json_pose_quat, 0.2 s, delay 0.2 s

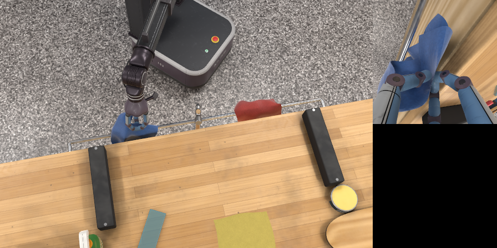R 351 -860 907, 23 -37 -90, 65 -63 43, 1, tips 0 -15 144, 5 0 145, -5 1 144. Camera 799 -1259 2419, -18 32 -93, 83 56 3
{"arm": {"position": [0.351, -0.860, 0.907], "rotation": [0.221, 0.903, 0.366, 0.036], "gripper": 0.001, "thumb": [0.000, -0.015, 0.144], "index": [0.005, 0.000, 0.145], "middle": [-0.005, 0.001, 0.144]}}

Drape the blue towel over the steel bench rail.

{"arm": {"position": [0.351, -0.860, 0.869], "rotation": [0.230, 0.901, 0.366, 0.038], "gripper": 0.013, "thumb": [0.000, 0.001, 0.135], "index": [-0.019, -0.011, 0.126], "middle": [0.018, -0.010, 0.126]}}
